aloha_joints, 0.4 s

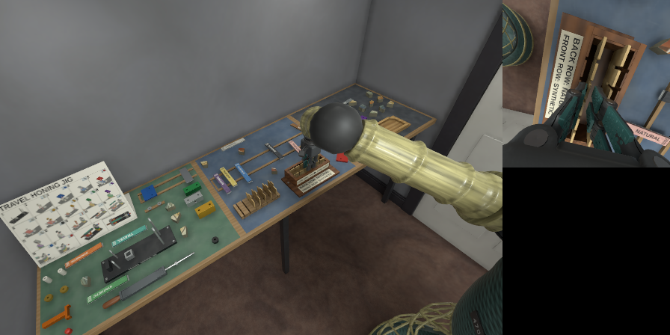R joints 117 1 -55 103 66 -52 49, 596 -649 76, 0 0 -100, 70 -72 1, 14. Torso joints 639. Base. Camera 590 233 954, 23 -67 -71, -97 -21 -11
[2.048, 0.014, -0.961, 1.802, 1.151, -0.915, 0.850, 0.12, 0.639, 0.000, 0.000, 0.000]

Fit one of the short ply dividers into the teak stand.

[2.060, 0.009, -0.968, 1.808, 1.138, -0.925, 0.855, 0.17, 0.639, 0.000, 0.000, 0.000]
